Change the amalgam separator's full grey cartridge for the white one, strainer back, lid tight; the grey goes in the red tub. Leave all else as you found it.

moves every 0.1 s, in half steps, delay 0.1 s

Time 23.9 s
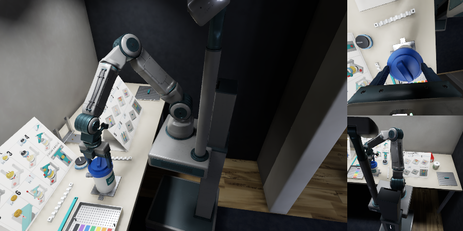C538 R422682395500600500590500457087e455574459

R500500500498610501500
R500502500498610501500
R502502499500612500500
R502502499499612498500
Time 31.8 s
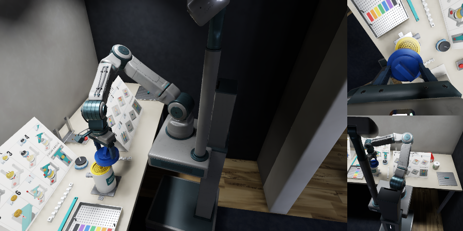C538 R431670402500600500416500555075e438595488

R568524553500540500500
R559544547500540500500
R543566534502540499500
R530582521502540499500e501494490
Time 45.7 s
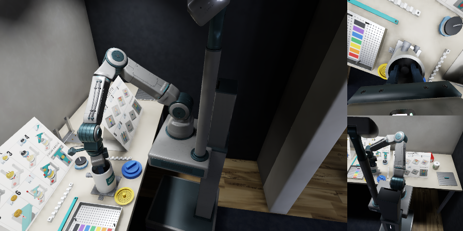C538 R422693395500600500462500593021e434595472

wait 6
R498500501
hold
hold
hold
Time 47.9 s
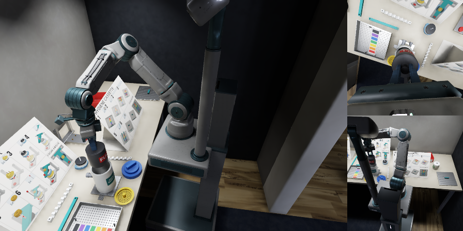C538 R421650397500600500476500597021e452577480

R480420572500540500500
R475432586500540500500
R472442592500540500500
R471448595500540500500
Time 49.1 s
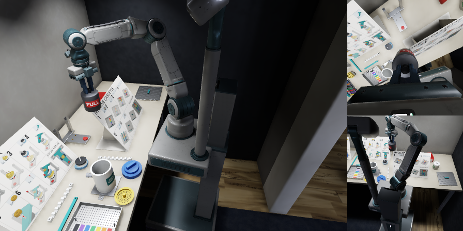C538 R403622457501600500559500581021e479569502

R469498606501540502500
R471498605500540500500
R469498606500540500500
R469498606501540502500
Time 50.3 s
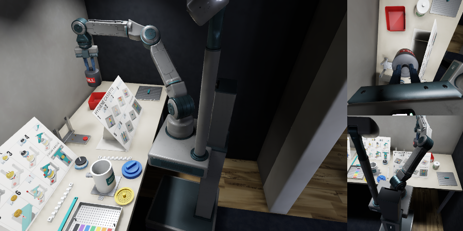C538 R384629522500600499599500512021e472582516

R474558588501536502500
R473562587500536500500e458560530
R474566584500536500500e456566528
R474572581500536500500
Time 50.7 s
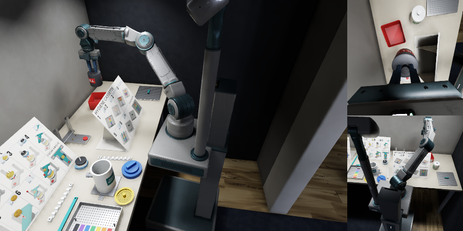C538 R378642543500600499599500486021e464592522

R479576574503536501500
R480584565503536501500
R485592550500536500500
R489594534500534500500
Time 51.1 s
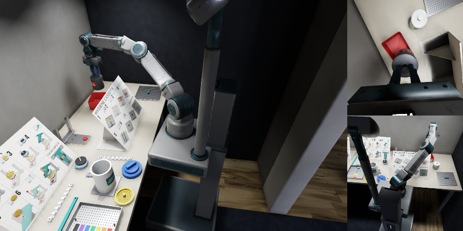C538 R374658559500600500592500460021e456606526

R495580515500526500500
R501556502501518502500
R502526496501510502500
R504506495500504500500
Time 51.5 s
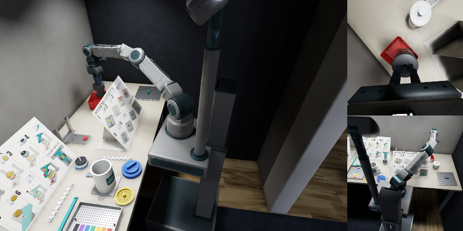C538 R372677565500600500581500442021e453614529

hold
hold
hold
hold
hold
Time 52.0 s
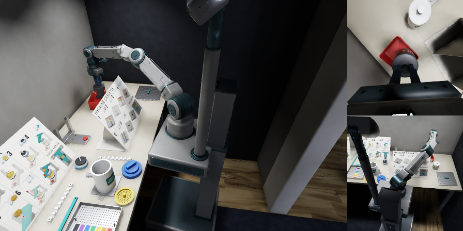C538 R372677564500600500581499441021e453615529

R503494493
hold
R504494495
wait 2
R494522499
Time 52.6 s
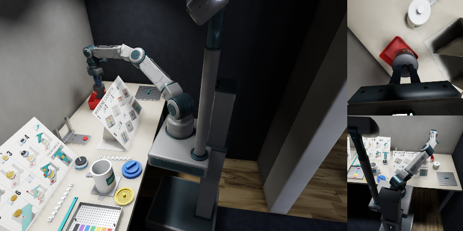C538 R372677564500600500581499441021e453614529

R488550500
R491574501e489546512
R497576499
R503560498
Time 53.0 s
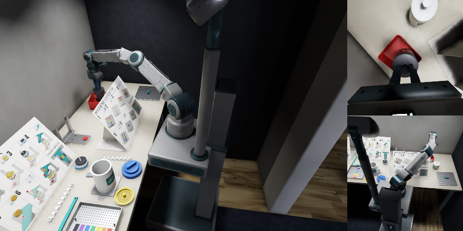C538 R370689565500600500581499442021e451622531

R502538496
R502518496
R502512496500500500519
R503506498
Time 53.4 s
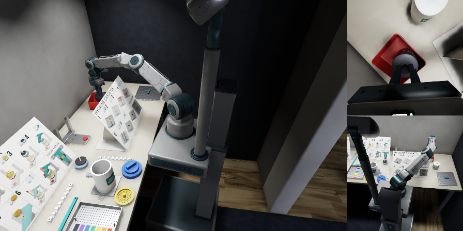C538 R370697565500600500581499442021e451624532

hold
hold
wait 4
R502502496
hold
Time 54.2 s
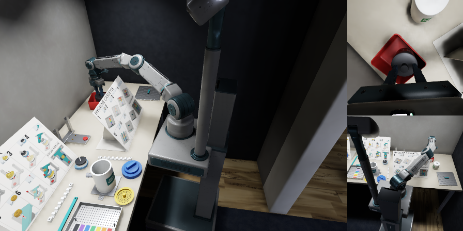C538 R370697565501600500581499442040e451625532

hold
hold
R502472499
R503446501501498502500
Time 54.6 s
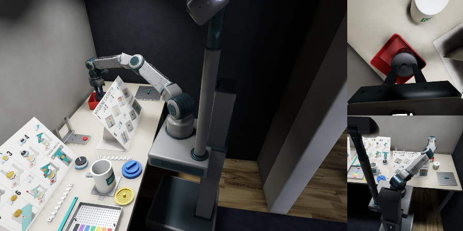C538 R370697565501600499581499442040e451625532

R513428516501490502500
R527432537500480500500
R539454563500474500500
R550480577500472500503
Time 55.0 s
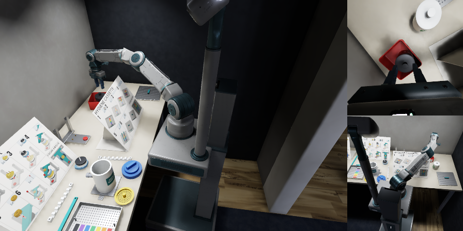C538 R374683572500600500588500452040e454620532

R563496578500472500500
R575500568502472499500
R589500545502472499500e581474543
R598500522500474500500
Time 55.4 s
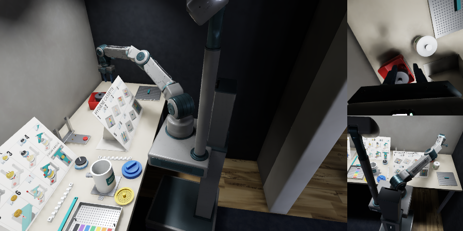C538 R389682587500600500596500471043e465618539

R598506503500474500500
R590516492500476500500
R563526490500480500500
R536530493500486500500
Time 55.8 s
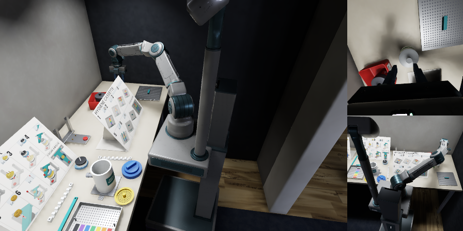C538 R406684587500600500599500486043e480611544

R514522496
R505510497
hold
hold
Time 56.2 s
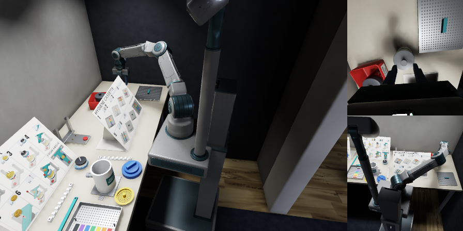C538 R409688586500600500600500490043e485610545

hold
hold
R497524499
R494548502
R496556501
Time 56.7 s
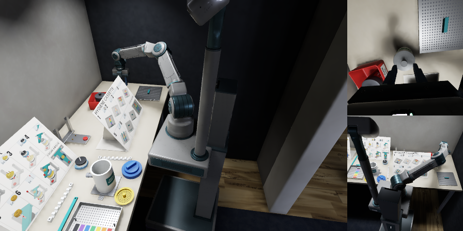C538 R408691586500600500600500490043e485611545

R500544500e498526511
R503526498
hold
hold
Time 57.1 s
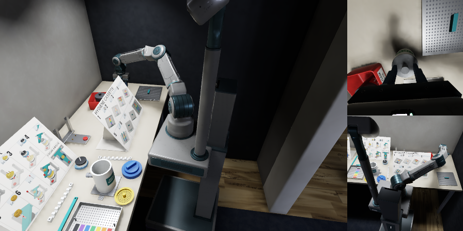C538 R408699587500600500600500490043e483616547

R502500496500500500460
R502498496500500500460
R501500497500500500461
hold
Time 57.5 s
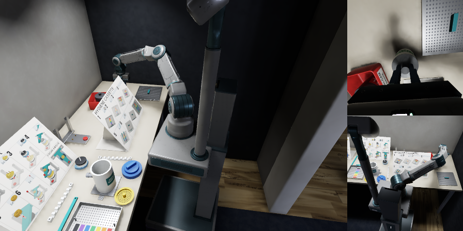C538 R408699587500600500600500490021e483616547

hold
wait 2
R502480499
R503456498501498502500
R509424496501488502500
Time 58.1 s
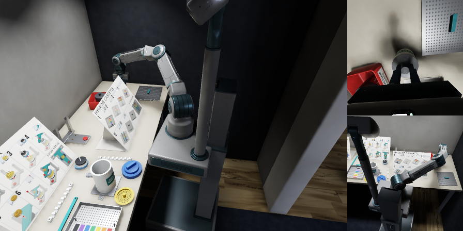C538 R408695587500600500600500491021e484614547

R519402492500480500500
R534396490500474500500
R553402487500472500500e555448486
R573414484500472500500e572448486
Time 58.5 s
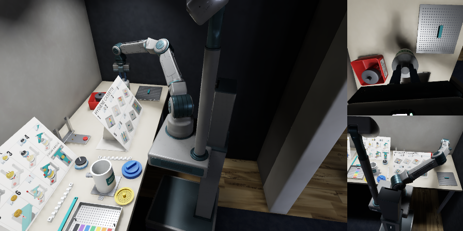C538 R414675586500600500600500508021e491603543

R587426479500472500500e582446483
R591436472500472500500e586444475
R592440462500472500500e588446467
R585444444500472500500e583444458
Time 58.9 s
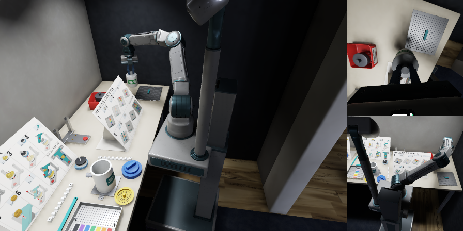C538 R432661580500600500596500528021e510591538

R575450428499472498500e576446453
R555458409499474498500e563450450
R538468397500474500500
R518478388500472500500
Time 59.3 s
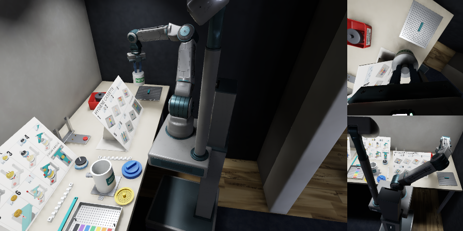C538 R444652563500600500589500546021e524580526

R503486384499472498500
R493492383499472498500
R488494383500472500500
R487494382498472501500
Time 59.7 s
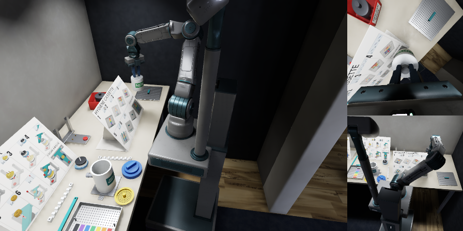C538 R443650540500600501578500563021e526573517

R486494383498472501500
R483496382498472501500
R485496381500472500500
R486496380500472500500
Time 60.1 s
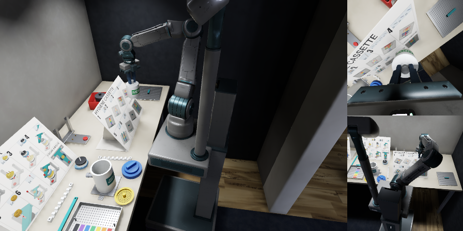C538 R440649519500600500565500576021e526571514

R486496383500472500500
R487496384498472501500
R486496383498472501500e467490486
R486496383498472501500e460486478
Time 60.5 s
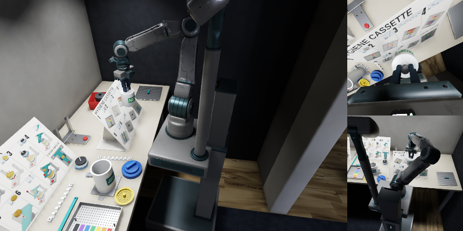C538 R436648493500600500546500589021e519568510

R485498381500472500500e453484476
R486500383500472500500e449484473
R486502383498474501500e448484465
R486502383498474501500e448484457
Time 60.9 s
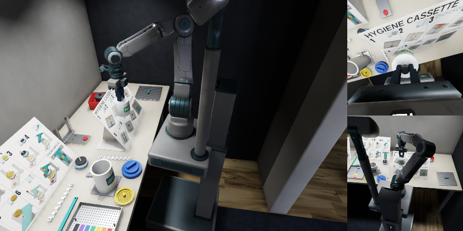C538 R433648472500600500530500595021e512565505

R486502383500472500500e447484448
R484504384500472500500e446484440
R484506384498472501500e449484433
R485508386498472501500
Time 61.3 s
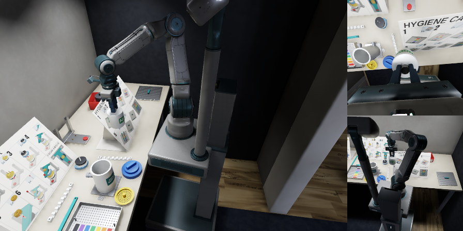C538 R429648448501600500511500599021e500561494

R486508387498474501500e458488425
R486508397498476501500e453498442
R485508404499478503500e432514480
R485510407498478501500e416526495
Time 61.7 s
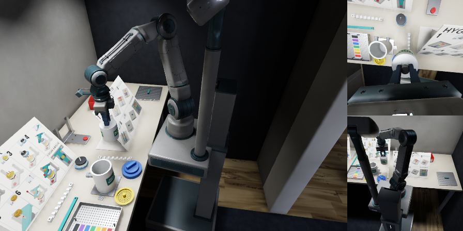C538 R426650424500600500490500599021e486560479

R484512403498476501500e410530482
R485514393498474501500e408534465
R486522387500472500500e410538454
R489530399500476500500e422538453
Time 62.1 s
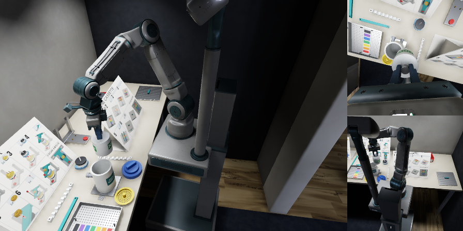C538 R423653406500600500474500597021e472565476

R493538435498482501500
R498534471498488501500
R498518497
R499506498500498500500
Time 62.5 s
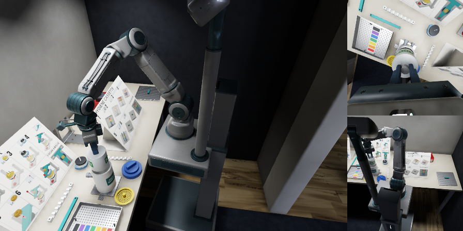C538 R422660394500600500463500593021e459571469

hold
hold
R503506501
R502514503
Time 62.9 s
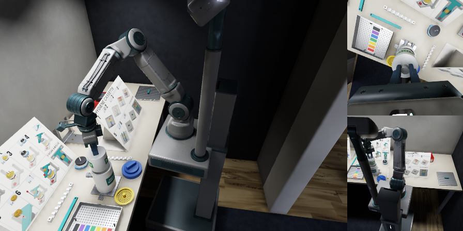C538 R422661394500600500462500593021e458572468

R501524502
R500534500
R500550500
R502566499
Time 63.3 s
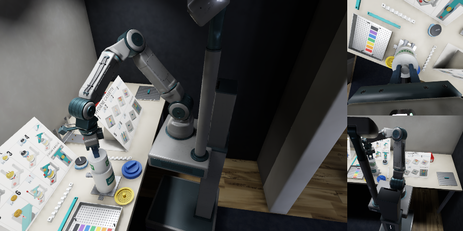C538 R422666395500600500462500593021e456573468

R501580497
R501588497
R500584500
R500574500
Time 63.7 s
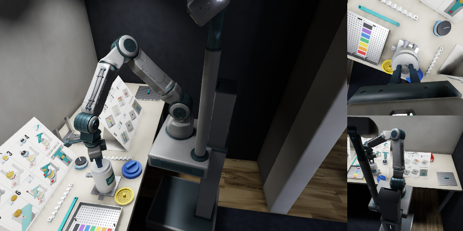C538 R422683395500600500462500593021e449578465

R502554499
R502534499
R502514499
hold
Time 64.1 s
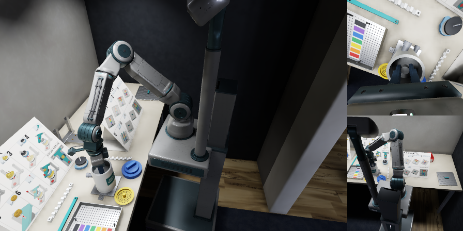C538 R422693394500600500462500593021e444583462

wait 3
R498500501
hold
R499502503
hold
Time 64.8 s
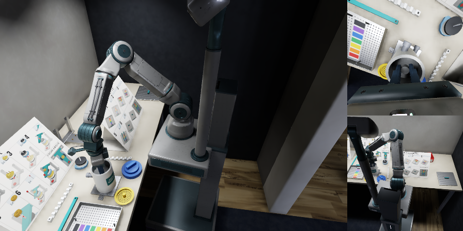C538 R421693395500600500462500593021e444583462

hold
hold
hold
R502504499500500500510
hold
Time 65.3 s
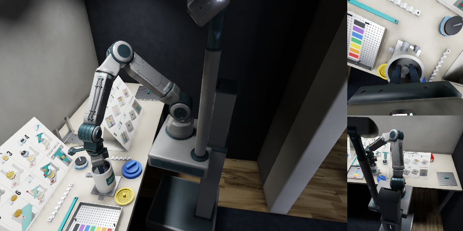C538 R422694395500600500462500593025e444583463

hold
hold
R500496500
R500464500
R505430497499500503500
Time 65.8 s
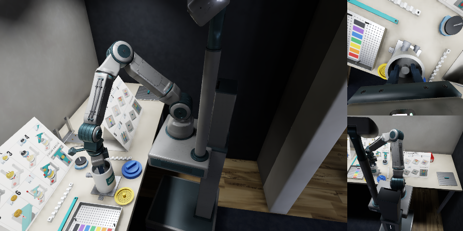C538 R422693395500600500462500593031e444583463

R529424486496498512500
R555440474491498520500
R577468464489496527500
R585494462489496527503
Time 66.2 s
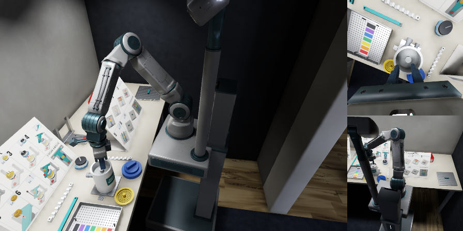C538 R427679392492600496462500592031e456573464

R585520462489496527500
R575540465488498525500
R554552472488498522500
R531558482490498518500
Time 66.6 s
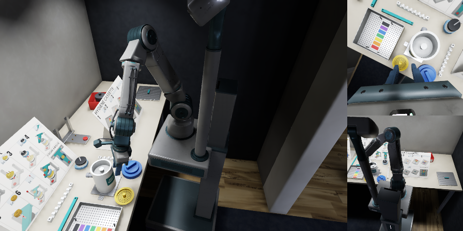C538 R443682385473596488459500591034e472564453

R517560489492498517500e488516446
R514562493492498517500e470526446
R510568493490498518500e451540443
R505570492490498518500e438554442
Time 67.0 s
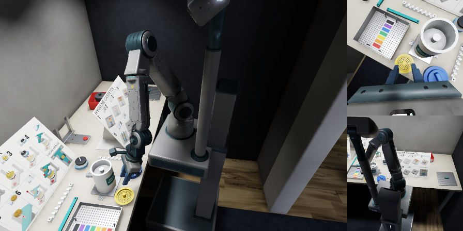C538 R449695382460590481457500590034e467570437

R500562493492498517500
R499546496493498514500
R501526497
hold
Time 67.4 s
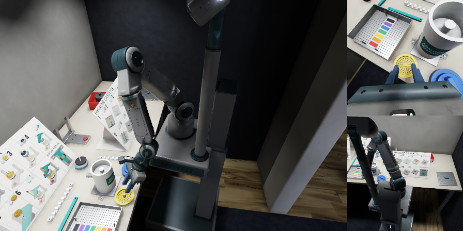C538 R449706381451584477456500590034e458579430

hold
R500502500
R499508498
R492530495
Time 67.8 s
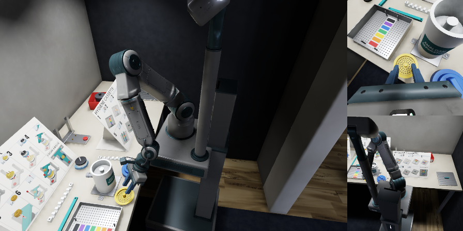C538 R449707381451584476456500590034e456580429

R484554494
R481554493
R487540492
R495520496
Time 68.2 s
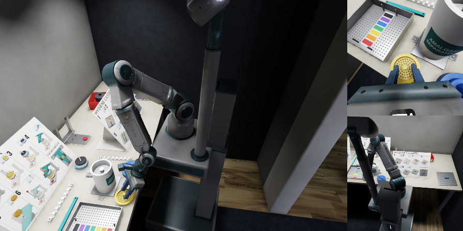C538 R446716380451584476456500590034e450588425

hold
hold
R500500500500500500466
hold
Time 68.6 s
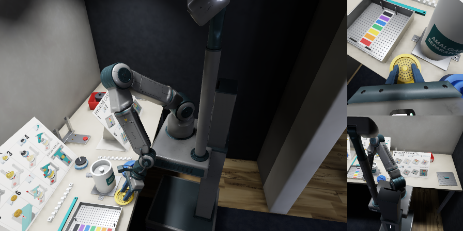C538 R446717379451584476456500590030e448591424

hold
hold
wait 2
R502488499
R502470499
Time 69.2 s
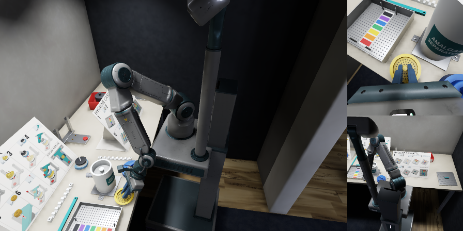C538 R446717379451584476456500590012e448590424

R500438500500504500500
R499412503500510500500
R498394504500514500500
R496388505500514500500
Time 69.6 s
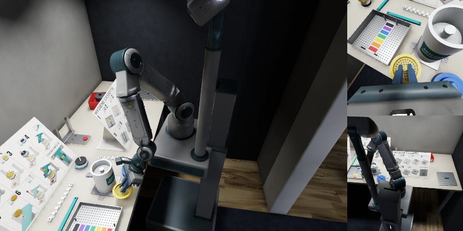C538 R445699380449584479461500592012e463574433

R488386508500514500500
R478394514500514500500
R452420529500512500500
R425454542500512500500
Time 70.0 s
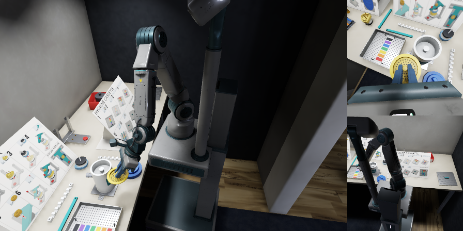C538 R442679382448583483469500595013e481562443

R407486551500514500500
R410506552500514500500
R432524539501510502500
R459532525501508502500
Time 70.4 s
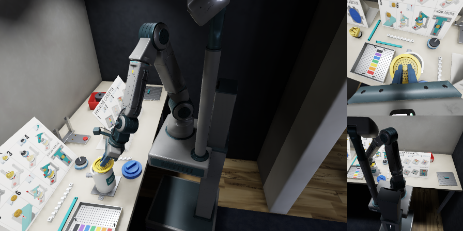C538 R423677393447584488479501598012e481561450

R482526509
hold
hold
hold
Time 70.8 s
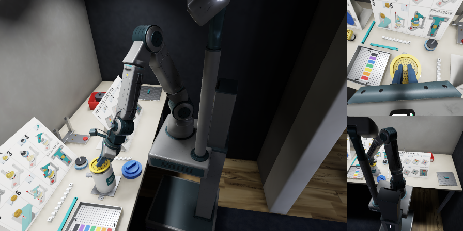C538 R421680394446583489481500598012e477562449

R500508500
R502514499
R502516499
R500518500
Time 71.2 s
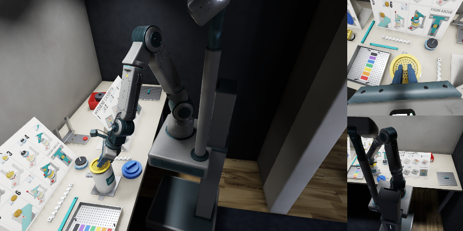C538 R421682394446583489481500598013e475563449

R500518500
R500518500
R500514500
hold
